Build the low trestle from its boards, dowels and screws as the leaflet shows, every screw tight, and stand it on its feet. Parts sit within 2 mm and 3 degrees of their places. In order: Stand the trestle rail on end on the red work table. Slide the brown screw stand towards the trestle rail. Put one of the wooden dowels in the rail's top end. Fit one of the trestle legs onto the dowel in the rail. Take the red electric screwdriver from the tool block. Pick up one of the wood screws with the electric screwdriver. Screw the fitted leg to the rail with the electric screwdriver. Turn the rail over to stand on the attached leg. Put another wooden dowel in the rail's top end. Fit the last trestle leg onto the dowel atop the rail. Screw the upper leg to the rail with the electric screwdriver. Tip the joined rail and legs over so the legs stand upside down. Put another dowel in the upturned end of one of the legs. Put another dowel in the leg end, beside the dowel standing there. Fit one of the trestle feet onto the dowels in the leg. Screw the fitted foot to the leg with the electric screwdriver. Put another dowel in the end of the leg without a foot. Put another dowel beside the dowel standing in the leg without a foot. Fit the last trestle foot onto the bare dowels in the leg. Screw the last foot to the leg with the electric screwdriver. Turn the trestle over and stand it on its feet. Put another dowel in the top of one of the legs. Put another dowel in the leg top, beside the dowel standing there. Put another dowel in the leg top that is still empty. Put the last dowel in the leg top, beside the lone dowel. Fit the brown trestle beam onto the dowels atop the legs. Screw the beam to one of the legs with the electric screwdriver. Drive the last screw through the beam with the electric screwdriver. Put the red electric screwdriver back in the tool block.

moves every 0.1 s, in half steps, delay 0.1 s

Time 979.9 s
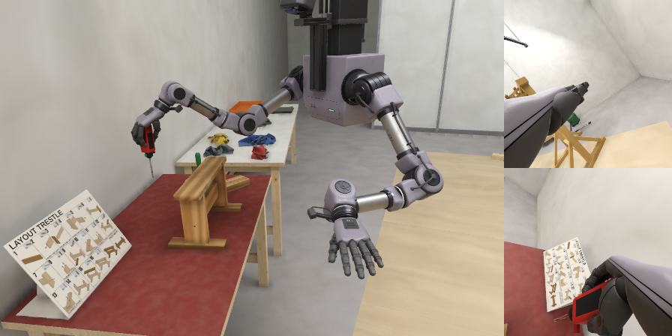C520 R388586576484598507420491441031t493520621i522562623m505570625r487577622l468564609e481580609 L542631421498588453504547588029t555396574i530357597m505347602r480355597l456378585e619608499

hold
Rr502492499l500502500
hold
hold
R501506521500504500500r502492499l501498500
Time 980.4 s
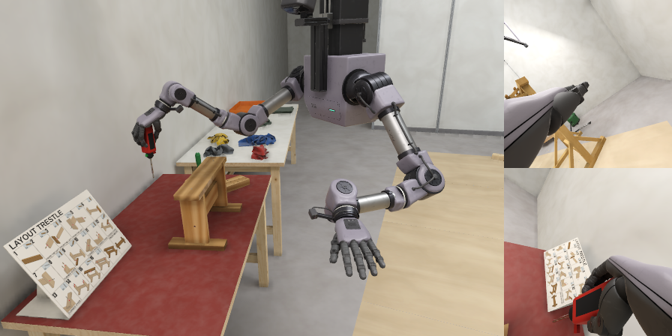C520 R389586576484598507420491441031t493520621i522562623m505570625r487577622l468565609e482580609 L543631421498588453504547588029t555396574i530357597m505347602r480355597l456378585e620608499

R502514548500510500500
R504526577500518500500
R505532596500522500500t515547483r502492499l500501500
R506538604500524500500
R507538608502524499500
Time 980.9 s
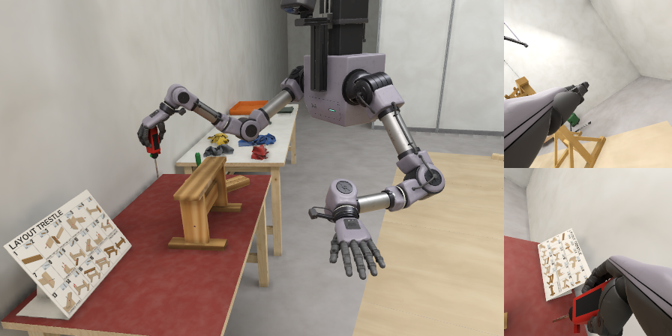C520 R390591590485598508414491450031t493520621i522562623m505570625r487577622l469563609e483588616 L543631421498588453504547588029t555396574i530357597m505347602r480355597l456378585e620608499

R506538611502524499500r502492499l501499500
R506538611502524499500
R506538611500524500500
R507536608500524500500
R506536611502526499500i499481491r502492499l501501500
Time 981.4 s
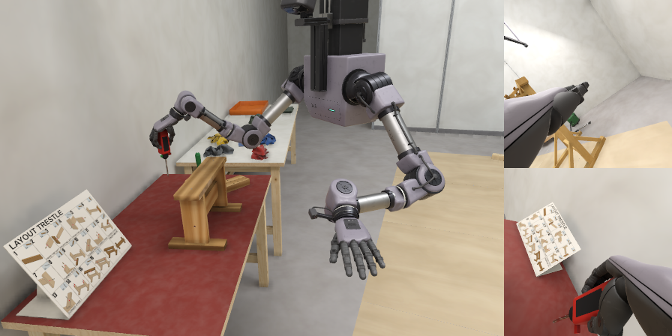C520 R392601618487599511405491469031t492520621i522561623m505570625r487577622l468564609e486601634 L543631421498588453504547588029t555396574i530357597m505347602r480355597l456378585e620608499

R506538611501526497500
R506538611500524500500
R505536609500524500500r502492499l501499500
R506538611502524499500
R505536609502524499500
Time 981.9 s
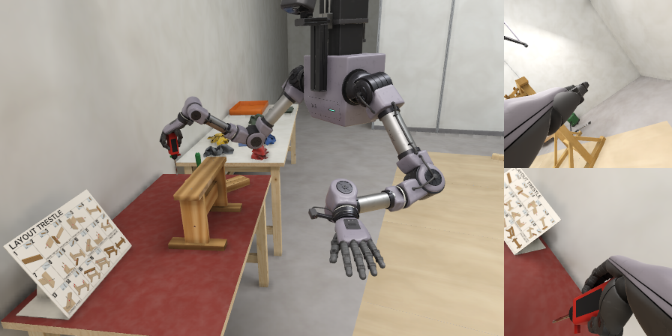C520 R394611647490599513401491491031t492520621i522561623m505570625r487577622l468564609e490607658 L543631421498588453504547588029t555396574i530357597m505347602r480355597l456378585e620608499

R508538610502524499500
R508538612500526500500r502492499l501501500
R506538612500526500500
R506536611500524500500
R505536609502524499500m500485494r502492499l501499500
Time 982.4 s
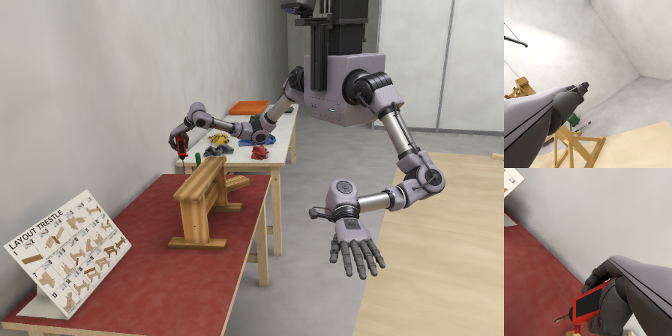C520 R396622676494599515401492513031t492520621i522561623m505570625r487577622l468564609e497606682 L543631421498588453504547588029t555396574i530357597m505347602r480355597l456378585e620608499

R507536608503524501500
R508538610501524502500
R508536610500524500500
R505530596500522500500r502492499l501501500
R504526582502518499500
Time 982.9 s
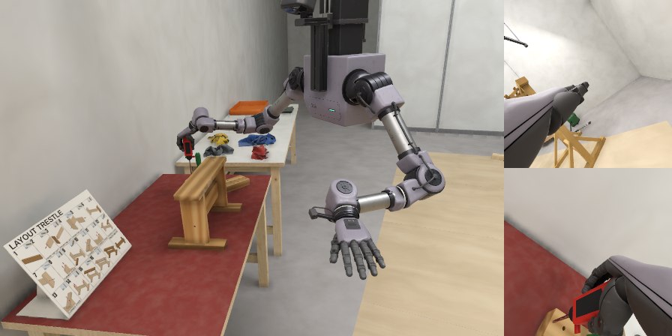C520 R398632704498599516406492534031t492520621i522561623m505570625r487577622l468564609e502599698 L543631421498588453504547588029t555396574i530357597m505347602r480355597l456378585e620608499

R504518558502514499500
R502510535502508499500r502492499l501499500
R500504517
hold
hold
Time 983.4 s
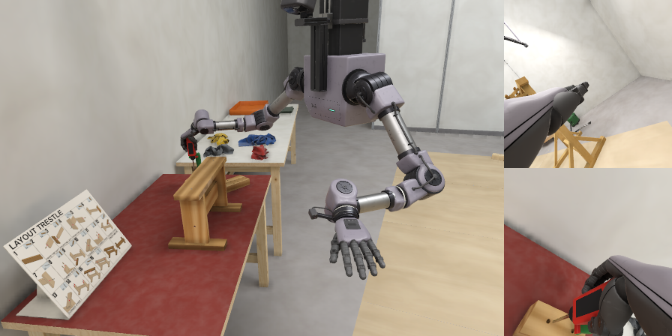C520 R398637718500599516410493544031t492520621i522561623m505570625r487577622l468564609e503597701 L543631421498588453504547588029t555396574i530357597m505347602r480355597l456378585e620608499

Rr502492499l501501500
R499498498500502500500
hold
Rr502492499l501499500
hold
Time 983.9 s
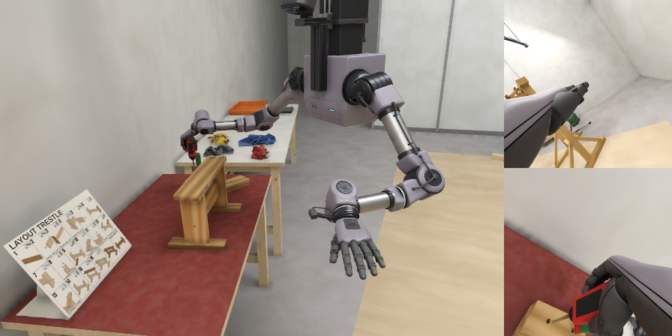C520 R399637718500599516411493545031t492520621i522561623m505570625r487577622l468564609e503597701 L543631421498588453504547588029t555396574i530357597m505347602r480355597l456378585e620608499

R498498501
R495506498503510501500
R491512493503518503500
R492516490503516503500r502492499l501501500
R496512495
R501512502
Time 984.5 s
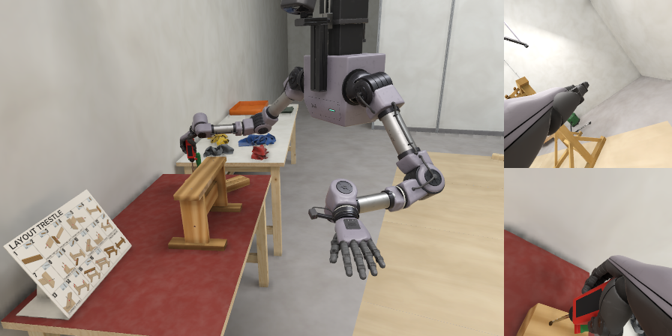C520 R397640716500598518415491552031t492520621i522561623m505570625r487577622l468564609e501600695 L543630420498588453504547588029t555396574i530357597m505347602r480355597l456378585e620608499

R501510502r502492499l501499500
R500510500
R497510499
R498508501
R500508500
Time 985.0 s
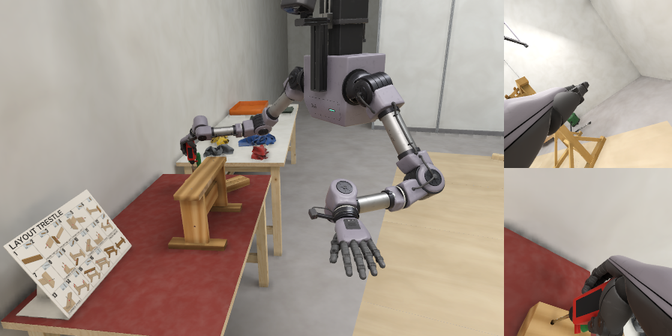C520 R397643717500598518415490553031t492520621i522561623m505570625r487577622l468564609e500601694 L543631421498588453504547588029t555396574i530357597m505347602r480355597l456378585e620608499

R500506500t517547483r502492499l501501500
R500506500
hold
R498500501r502492499l501499500
hold
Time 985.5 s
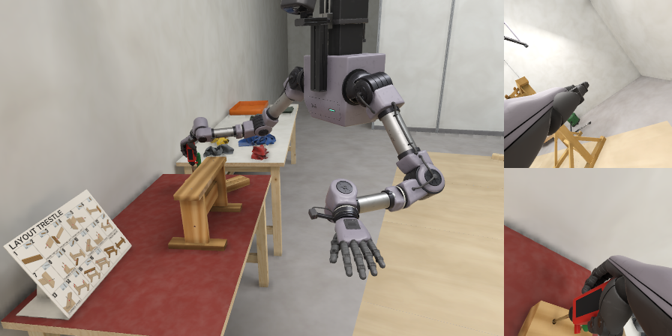C520 R397645716500598518415490552031t492520621i522561623m505570625r487577622l468565609e501602693 L543631421498588453504547588029t555396574i530357597m505347602r480355597l456378585e620608499

R500498500
hold
R501500502i498481491r502492499l501501500
R498512501
R498526501
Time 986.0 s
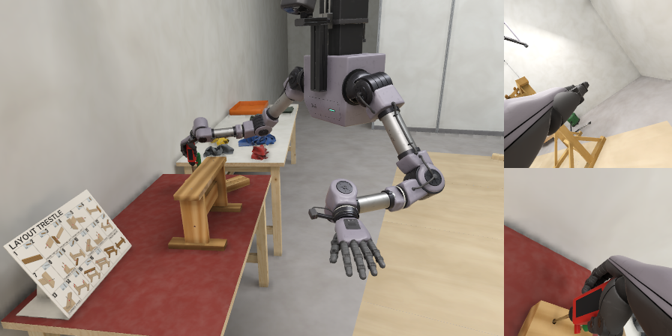C520 R397645717500598518415490552031t492519621i522561623m505570625r487577622l468565609e501602693 L543631421498588453504547588029t555396574i530357597m505347602r480355597l456378585e620608499

R499538498r502492499l501499500
R500542500
R500538500
R500530500r502492499l501500500
R500520500r502492499l501501500
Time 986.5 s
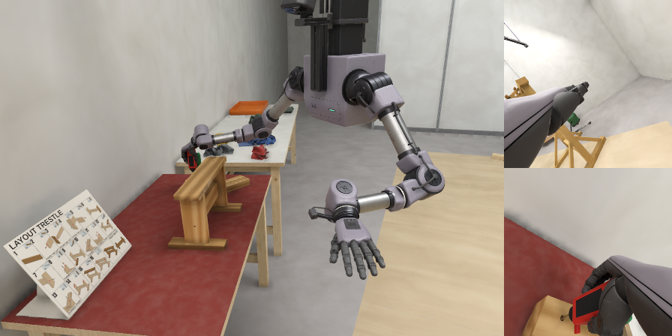C520 R397655717500598518415491552031t492519621i522561623m505570625r487577622l468564609e500604689 L543631421498588453504547588029t555396574i530357597m505347602r480355597l456378585e620608499

R498512501r502492499l501501500
R498506501r502492499l501500500
R498504501r502492499l501499500
hold
Rr502492499l501500500
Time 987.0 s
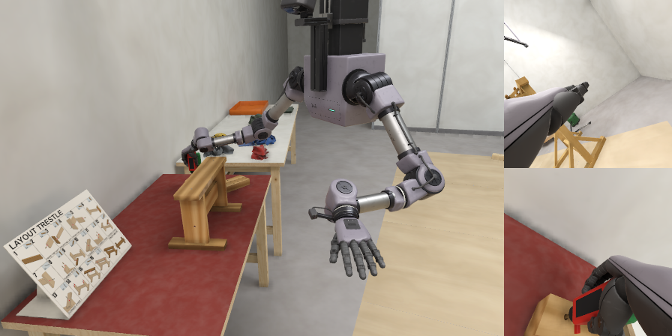C520 R397658717500598518415490553031t492519621i522561623m505570625r487577622l468564610e499605687 L543631421498588453504547588029t555396574i530357597m505347602r480355597l456378585e620608499

Rr502492499l501501500
Rr502492499l501501500
R500498500r502492499l501500500
Rr502492499l502499500
R502498499r502492499l502499500
Rr502492499l502500500
Rr502492499l501501500
Rr502492499l501501500
Rr502492499l502500500
Rr502492499l502499500
R499500498r502492499l502499500
R499502498r502492499l502500500
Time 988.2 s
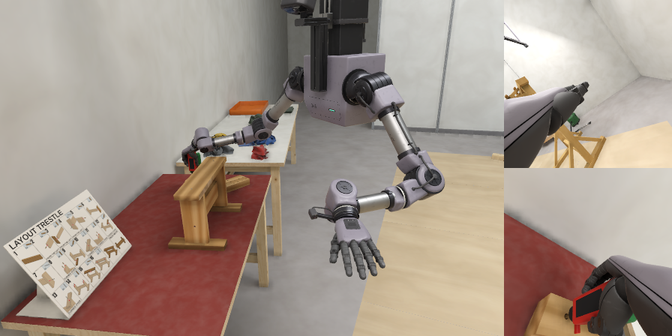C520 R398658717500598518415490553031t492519621i522561623m505570625r487577622l468565610e500605687 L543631421498588453504547588029t555396574i530357597m505347602r480355597l456378585e620608499

R500502500i498480491r502492499l502501500
R500504500r502492499l502501500
R500506500t508526496i499490496m500492498r501496499l501500500
Rt500501500i500501500m500500501r500501500
R502506499498500501500t501500500m500501500
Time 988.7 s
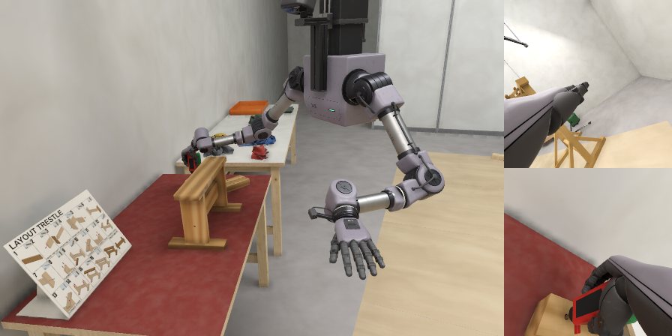C520 R397658717500598518415490552031t492519621i522561623m505569625r487576622l468565610e499605686 L543631421498588453504547588029t555396574i530357597m505347602r480355597l456378585e620608499

Rt501500500i500501500r500501500l500501500
Rt501501500i500501500m500501500r500501500l500502500
Rt500501500i500501500m500502500r500502500
Rt502497500i500505501m500506500r500505500l499505500
Rt512495502i501511502m500509500r499509500l497513499
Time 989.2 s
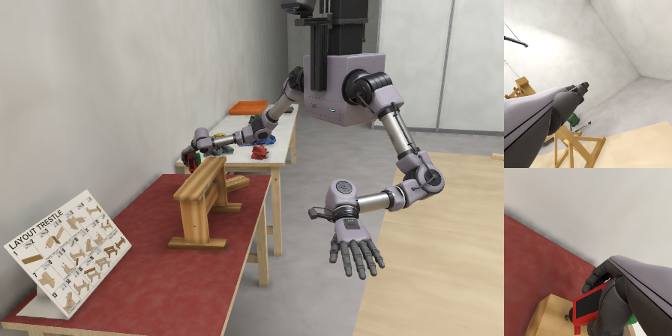C520 R397658717499598518415490552036t492516621i522563623m505571625r486579622l468566610e500605687 L543631421498588453504547588029t555396574i530357597m505347602r480355597l456378585e620608499

Rt517495503i501515502m500510500r499512499l497515499
Rt523494502i501516501m500510500r499514499l496517499
Rt521492501i501514500m500511500r499514498l497512499
Rt508492501i501513500m500511500r499514498l498510499
Rt498493501i501510500m500509500r499512499l498508498
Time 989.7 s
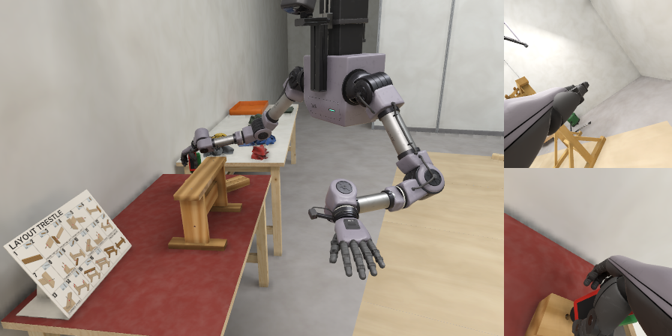C520 R397659716500598518415490552063t517507624i524583625m505587625r485597621l463588609e500605687 L543631421498588453504547588029t555396574i530357597m505347602r480355597l456378585e620608499

Ri500505500m500505500r500502501l499506498
Rt497499500m500501500l500502499
Rm500499500r500495501l500499500
Rm500498500r500496501l500498501
Rr500497501
